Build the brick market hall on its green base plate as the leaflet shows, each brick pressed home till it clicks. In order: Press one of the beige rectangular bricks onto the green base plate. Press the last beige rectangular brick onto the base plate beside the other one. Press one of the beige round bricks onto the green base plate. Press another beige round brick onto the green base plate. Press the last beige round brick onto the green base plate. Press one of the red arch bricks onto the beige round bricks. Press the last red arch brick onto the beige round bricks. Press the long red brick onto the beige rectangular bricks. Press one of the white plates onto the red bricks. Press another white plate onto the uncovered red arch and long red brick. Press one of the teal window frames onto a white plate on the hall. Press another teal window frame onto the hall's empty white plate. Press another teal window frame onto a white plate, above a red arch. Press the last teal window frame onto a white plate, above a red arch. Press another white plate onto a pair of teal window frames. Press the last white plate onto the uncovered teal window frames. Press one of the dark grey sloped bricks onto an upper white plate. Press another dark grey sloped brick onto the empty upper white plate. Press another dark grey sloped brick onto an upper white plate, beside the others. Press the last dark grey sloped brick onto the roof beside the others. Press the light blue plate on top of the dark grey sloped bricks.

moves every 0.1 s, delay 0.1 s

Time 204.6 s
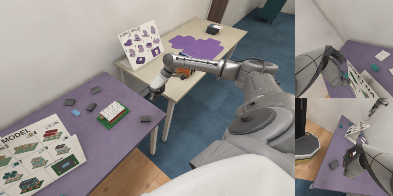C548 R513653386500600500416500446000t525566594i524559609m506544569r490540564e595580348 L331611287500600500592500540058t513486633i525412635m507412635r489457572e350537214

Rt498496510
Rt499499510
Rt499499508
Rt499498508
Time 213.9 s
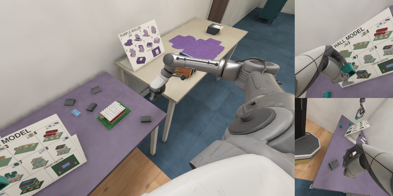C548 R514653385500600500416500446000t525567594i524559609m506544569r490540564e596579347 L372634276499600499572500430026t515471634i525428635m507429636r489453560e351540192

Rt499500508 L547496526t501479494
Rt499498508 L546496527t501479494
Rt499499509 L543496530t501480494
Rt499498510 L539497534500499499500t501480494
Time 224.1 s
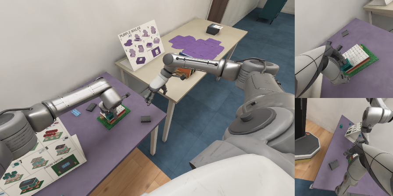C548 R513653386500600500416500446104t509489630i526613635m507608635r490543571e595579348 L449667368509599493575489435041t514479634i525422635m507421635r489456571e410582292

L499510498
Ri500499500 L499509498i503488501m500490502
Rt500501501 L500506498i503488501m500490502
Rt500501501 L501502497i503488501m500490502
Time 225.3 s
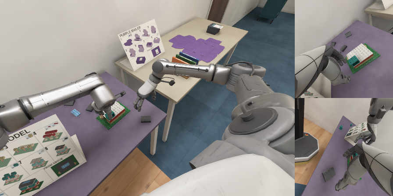C548 R496655374500600500418500442093t510497634i526605636m507608635r490544571e589584348 L445653355509599492573488432043t514479634i526419636m507420635r489456571e398574287

R453506471500497500500t502510500i500489500m500489500 L476481453500503501500
R454505470500496501500t502510500i500489500m500489500 L476482452500503501500
R453505470500496501500t501504500i500496500m500489500 L476482452500503501500
R453506470500497501500t501504500i500496500m500495500 L476481453500503501500
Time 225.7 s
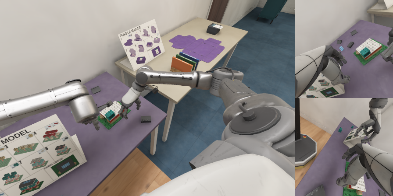C548 R476658362500600499422500438067t512510634i525591636m507595635r490544571e576592351 L435645336507600494570490429043t514479634i526420636m507420635r489456571e381568276

R453506471501497500500t500503500i500497500m500495500 L475481453500503501500
R453506471501497500500i500497500m500498500 L475482453500503501500
R454505470500497501500t500504500i500498500m500496500 L474482454500503501500e471483461
R456505468500497501500t500499500m500499500 L471481458500503501500e472481457
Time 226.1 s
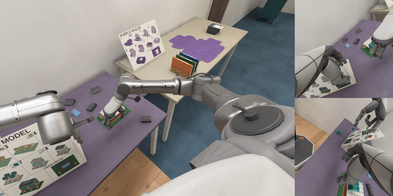C548 R456661350501600500425500434059t512513634i525588636m507589635r490544571e560599352 L425637317506600495566493426043t514479634i526420636m507420635r489456571e368560262

R459506465501496501500t500501500e460510496 L467481463500503501500e474478453
R464505461501496500500m500501500 L462481470500503501500
R470505456500497500500 L457481475500503501500
R475506452500497501500 L454481480500503501500
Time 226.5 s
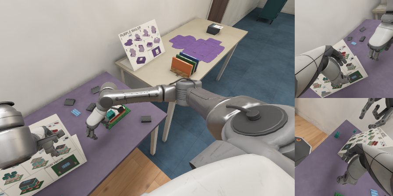C548 R439664335501600500428501430058t513514634i525588636m507588635r490544571e543604350 L410629302504600496563494423043t514479634i526420636m507420635r489456571e356550242

R478506450500497501500 L453481482501503501500
R479506449500497501500 L453481483501503501500
R478506449500496501500 L453481483501503501500
R478506450500496500500 L452481483501502501500
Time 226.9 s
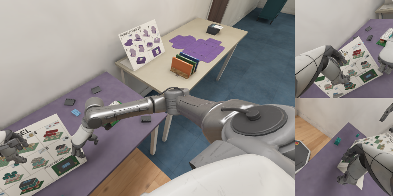C548 R429667314500600500432500427058t513514634i525588636m507588635r490544571e532610344 L389621295503600497559496420043t514479634i526420636m507420635r489456571e351539217

R478505450500497500500 L452481483501502501500
R479505450500497501500 L453481483502503501500
R479506450500497501500 L455481484502503501500
R479506450500497501500 L460483486501502501500
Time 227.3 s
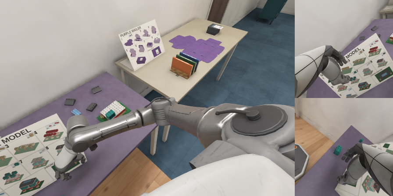C548 R419670293501600500436501423058t513514634i525588636m507588635r490544571e519615336 L368613288501600499556498417043t514479634i526420636m507420635r489456571e353530194

R479506451500496501500 L468486489501502501500
R480506454500496501500 L479491492
R483507461500497500500 L489495495
R489509470500497500500
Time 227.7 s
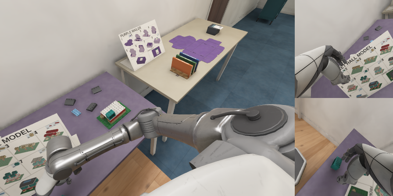C548 R410673272501600500440501420058t513514634i525588636m507588635r490544571e506619325 L356608284500600500554500416043t514479634i526420636m507420635r489456571e357526183

R494509481500498501500
R498507491
R500504498499499501500
hold
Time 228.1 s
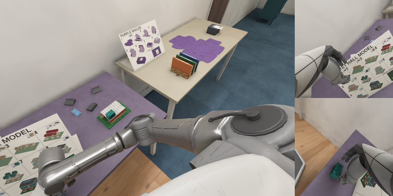C548 R407677265500600500442501419058t513514634i525588636m507588635r490544571e501620318 L355608284500600500554500416043t514479634i526420636m507420635r489456571e357526182

hold
hold
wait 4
R503500500 L503499501
hold
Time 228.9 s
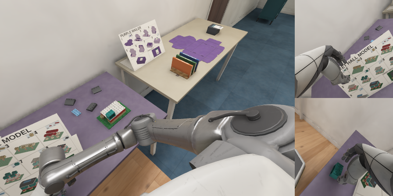C548 R407677266500600500442500418058t513514634i525588636m507588635r490544571e501620318 L355608284500600500554500416043t514479634i526420636m507420635r489456571e357526182

R502499501 L503499501
hold
hold
hold
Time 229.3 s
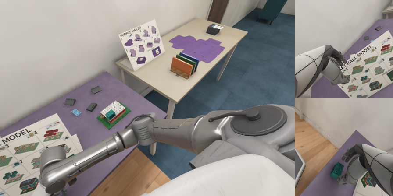C548 R407677266500600500442500418058t513514634i525588636m507588635r490544571e501620318 L356608284500600500554500416043t514479634i526420636m507420635r489456571e357526182

R501502498
R501506498501500500500
R502512498
R502515499
R501513499
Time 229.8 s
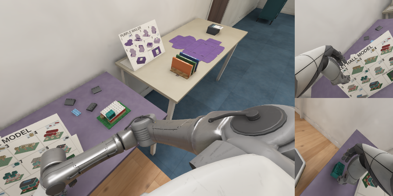C548 R407680265500600501442501418058t513514634i525588636m507588635r490544571e501621317 L356608284500600500554500416043t514479634i526420636m507420635r489456571e357526182

R501508500
R502503500
hold
hold
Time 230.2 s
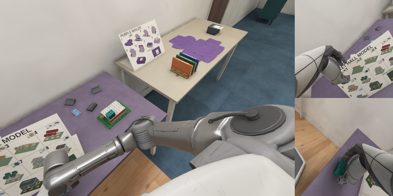C548 R407684265500600500442501418058t513514634i525588636m507588635r490544571e501622316 L356608284500600500554500416043t514479634i526420636m507420635r489456571e357526182

Rt500502500i500498500m500498500
Rt501505500i500495500m500495500
hold
Rt501505500i500495500m500495500
Rt501504500i500495500m500495500
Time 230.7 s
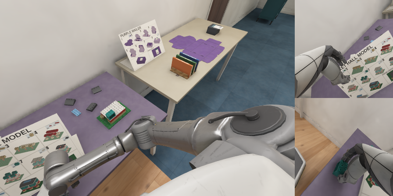C548 R407684265500600500442501418049t513518634i525583636m507584635r490544571e501622316 L356608284500600500554500416043t514479634i526420636m507420635r489456571e357526182

Rt501504500i500494500m500495500
Rt500499500i500498500m500495500
Rt501513498i499494499m500495499r500500499
Rt502528493i499488497m499489496r500500497
Rt504539488i498483495m499485494
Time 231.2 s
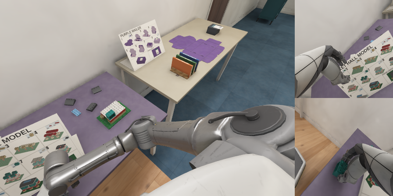C548 R407684265500600501442501418044t513519634i525579636m507579636r490544571e501622316 L356608284500600500554500416043t514479634i526420636m507420635r489456571e357526182

Rt504537488i498482495m499484494r500500497
Rt504537488i498480495m500482494r500500497
Rt503537488r500500497
R501497500t503537488r500500497
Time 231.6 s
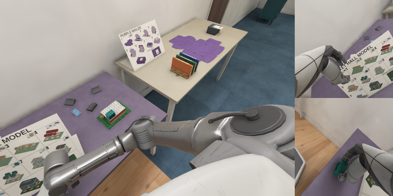C548 R407684265500600501442501418041t514522634i525579635m507579635r490544567e501622316 L356608284500600500554500416043t514479634i526420636m507420635r489456571e357526182

R502494501t503537488m499482494r500501497
R504491507t503537488r500501497
R508488516t503537488r500501497
R513486527500501500500t503537488
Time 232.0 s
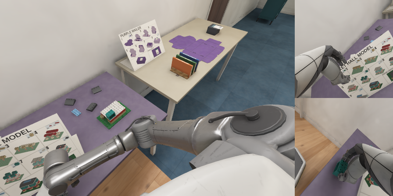C548 R408682267500600501442501418041t514522634i526579635m507579635r490545563e502621317 L356608284500600500554500416043t514479634i526420636m507420635r489456571e357526182

R516485536t503537488r499501498
R519485542t503537488
R520486546t503537488r500502499
R521487547500501500500t503537488
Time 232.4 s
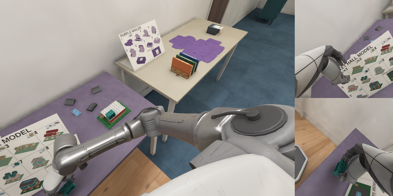C548 R414676281500600501441500419041t514522634i526579635m507579635r489546561e510618328 L356608284500600500554500416043t514479634i526420636m507420635r489456571e357526182

R521487547t503537488
R521487547t503537488
R520487547500501499500t503537488
R521487547t503537488
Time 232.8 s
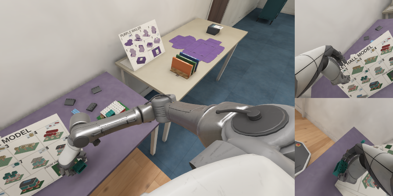C548 R422671301499600501441500420041t514522634i526579635m507579635r489547560e521612339 L356608284500600500554500416043t514479634i526420636m507420635r489456571e357526182

R521487547500501500500t503537488
R521487547t503537488
R521487547t503537488
R521487547500501499500t503537488
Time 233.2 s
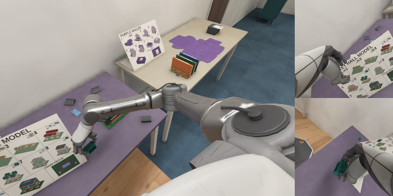C548 R431665322499600500439500420041t514522634i526579635m507579635r489547560e531606348 L356608284500600500554500416043t514479634i526420636m507420635r489456571e357526182

R520487547t503537488
R521487547t503537488
R521487547500501500500t503537488
R521487547t503537488
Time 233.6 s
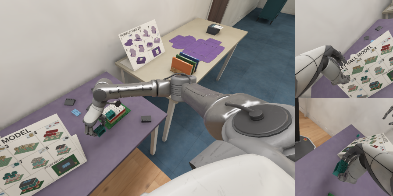C548 R439660342500600500439500421041t514522634i526579635m507579635r489547560e538598353 L355608284500600500554500416043t514479634i526420636m507420635r489456571e357526182

R521486547t503537488
R521486547500501499500t503537488
R521487547t503537488
R521488546501501500500t503537488
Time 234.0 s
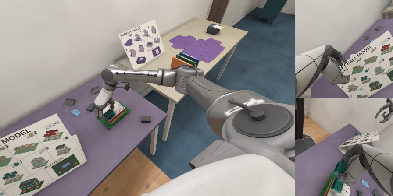C548 R448655363500600500438500422041t514522634i526579635m507579635r489547560e543592357 L355608284500600500554500416043t514479634i526420636m507420635r489456571e356526182

R519490544501501500500t503537488
R517498537t503537488
R513507528500501500500t503537488
R508514517t503537488
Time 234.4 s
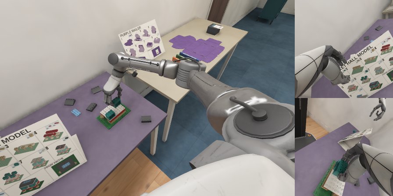C548 R456651381500600500437500423041t514522634i526579635m507579635r489547560e543587359 L355608284500600500554500416043t514479634i526420636m507420635r489456571e356526181

R505516508t503537488
R503513502501501499500t503537488
R502507500t503537488
R501502499t503537488
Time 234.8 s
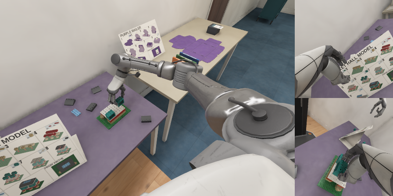C548 R458658386500600500436500423041t514522634i526579635m507579635r489547560e540589358 L355608284500600500554500416043t514479634i526420636m507420635r489456571e357526181

Rt503537488
Rt503537488
Rt503537488
Rt503537488
Rt503537488
Rt503537488
Rt503537488
R501500499t503537488
R500502500t503537488
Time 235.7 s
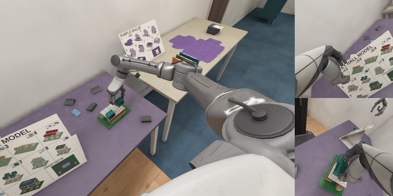C548 R458658386500600500436501424041t514522634i526579635m507579635r489547560e540589358 L355608284500600500554500416043t514479634i526420636m507420635r489456571e357526181

R499506500500501500500t503537488
R499511500t503537488
R500515500501501501500t503537488
R501517500t503537488
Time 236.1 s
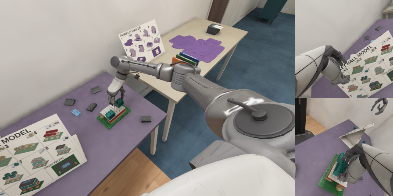C548 R457661387501600500435501424041t514522634i526579635m507579635r489547560e538591357 L355608284500600500554500416043t514479634i526420636m507420635r489456571e357526181

R502517499t503537488
R502515499500500500500t503537488
R502511499t503537488e489501499
R501506499t503537488
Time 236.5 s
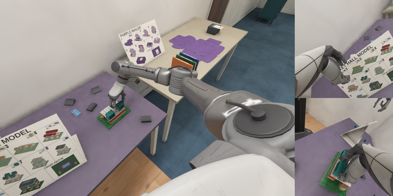C548 R457669387500600501434500425041t514522634i526579635m507579635r489547560e536594356 L355608284500600500554500416043t514479634i526420636m507420635r489456571e357526181

R501502500t503537488i498481496
R501502499t503537488
Rt503537488
Rt503537488i498481495
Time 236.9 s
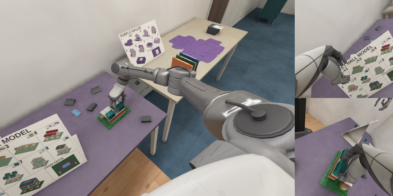C548 R457671387500600501434501425041t514522634i526579636m507579635r489547560e535594356 L355608284500600500554500416043t514479634i526420636m507420635r489456571e356526182

Rt503537488
Rt503537488
Rt503537488
Rt503537488
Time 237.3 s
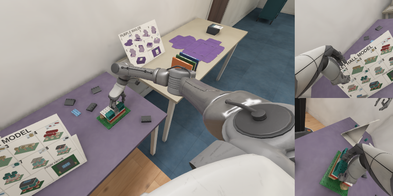C548 R457671387500600501434501425041t514522634i526579635m507579635r489547560e535594356 L355608284500600500554500416043t514479634i526420636m507420635r489456571e356526182

Rt503537488
Rt503537488
R502501499t503537488
R503501500t503537488
Rt503537488
R503501500t503537488
Rt503537488
Rt503537488
Rt503537488
Rt503537488
Rt503537488
Rt503537488
Rt503537488
Rt503537488
Rt503537488
R503503500t503537488
R503505500t503537488
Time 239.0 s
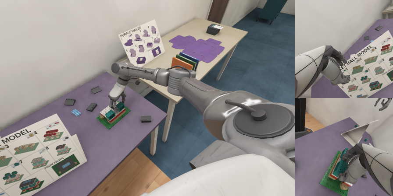C548 R457671387500600501434501424041t514522634i526579635m507579635r489547560e535594356 L355608284500600500554500416043t514479634i526420636m507420635r489456571e357526182

R503508500t502537488
R503511500t502537488
R503512500t502537488
R503512500t504537488
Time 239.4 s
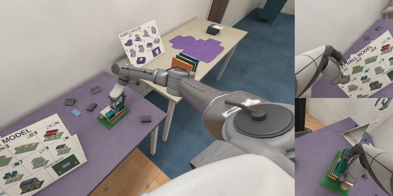C548 R457672388499600501434500424041t514522634i526579635m507579635r489547560e534594356 L355608284500600500554500416043t514479634i526420636m507420635r489456571e356526182

Rt504537488
Rt504537488i498481495
Rt504537488
Rt504537488 L501499501
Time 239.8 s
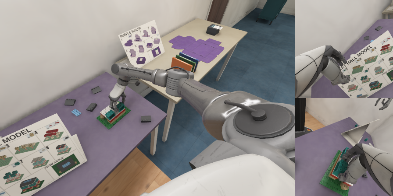C548 R457672388499600501434500424041t514522634i526579635m507579635r489547560e533594356 L355608285500600500554500416043t514479634i526420636m507420635r489456571e356526183

Rt504537488
Rt504537488
Rt504537488
Rt504537488
Rt504537488 Le500497502
Rt504537488 Le501492504
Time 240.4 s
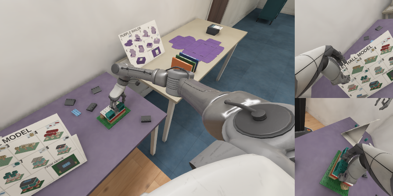C548 R457672388499600501434501425041t514522634i526579635m507579635r489547560e533594356 L355608285500600500554500416043t514479634i526420636m507420635r489456571e356526183

Rt504537488 Le501489505
Rt504537488 Le502486507
Rt504537488 Le502486507
Rt504537488 Le502486507
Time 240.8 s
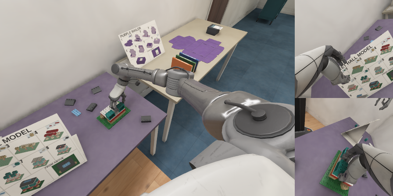C548 R457672388499600501434501425041t514522634i526579635m507579635r489547560e533594356 L355608285500600500554500416043t514479634i526420636m507420635r489456571e357522185

Rt504537488 Le502486508
Rt504537488 Le503485509
Rt504537488 Le503484510
Rt504537488 Le503483511
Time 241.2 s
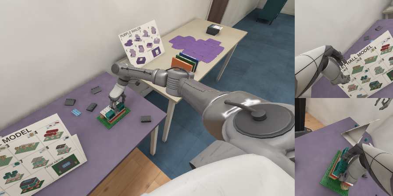C548 R457672388499600501434501425041t514522634i526579635m507579635r489547560e533594356 L355608285500600500554500416043t514479634i526420636m507420635r489456571e358516188

Rt504537488 Le504482513
Rt504537488
Rt504537488
Rt504537488
